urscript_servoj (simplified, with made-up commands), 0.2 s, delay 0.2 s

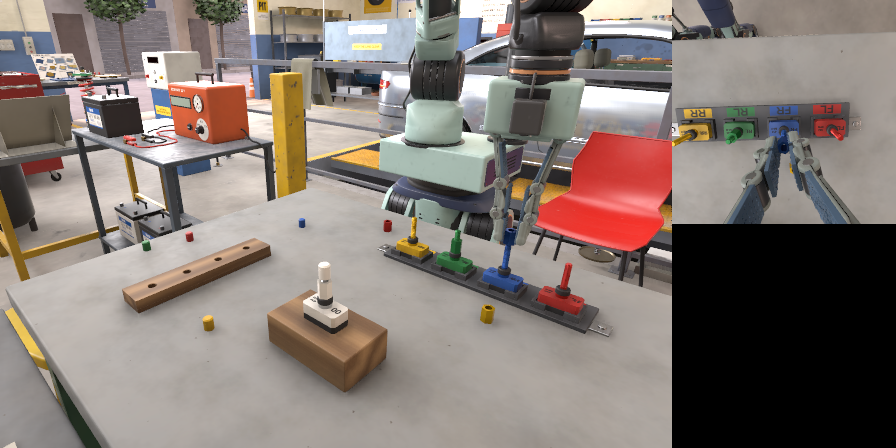R joints -20 30 30 98 -17 57 -137, 393 337 981, -1 -1 -100, -23 97 0, 13. Torso joints 358. Base. Camera 917 512 1201, -67 -63 -39, -68 73 -1
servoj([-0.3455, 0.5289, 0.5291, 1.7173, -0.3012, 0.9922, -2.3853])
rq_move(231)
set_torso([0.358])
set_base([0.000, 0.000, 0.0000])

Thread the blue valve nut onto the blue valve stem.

servoj([-0.3566, 0.5637, 0.5147, 1.7406, -0.3254, 0.9387, -2.3666])
rq_move(254)
set_base([0.000, 0.000, -0.0001])
